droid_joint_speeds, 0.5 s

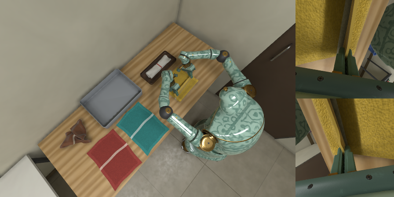R joints 122 25 -101 73 -107 142 -95, 549 -158 34, -61 2 -79, 79 0 -61, 3. L joints 124 12 -102 69 -94 132 -79, 531 53 38, -61 -1 -79, -79 -2 61, 3. Torso joints 87. Base. Camera 379 514 1180, 25 -22 -94, -72 -70 -2

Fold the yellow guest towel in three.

[0.00, 0.04, 0.03, 0.07, 0.01, -0.01, 0.06, 1.00, 0.00, 0.03, 0.03, 0.07, 0.01, -0.02, 0.07, 1.00, 0.000, 0.000, 0.000, 0.000]
